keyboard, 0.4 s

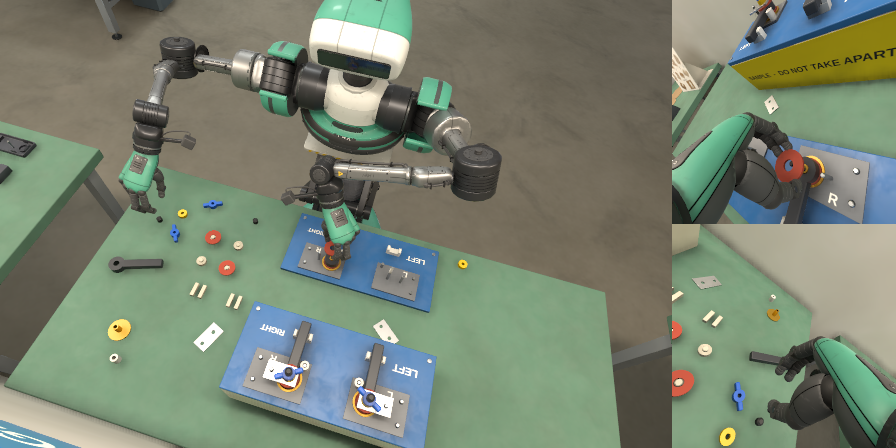R -388 837 561, -1 100 -1, -36 -1 -93, 32, tips 15 23 125, 24 71 126, 6 70 125, -10 40 66, -21 39 60. L 66 889 475, 0 100 1, -48 -1 88, 37, tips 16 -18 124, 24 -70 126, 6 -70 125, -10 -42 56, -22 -41 51. Base. Camera 990, 7 85 52, 100 -8 0

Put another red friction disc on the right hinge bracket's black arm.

L> d2 f3 s4 k2 j1 x15
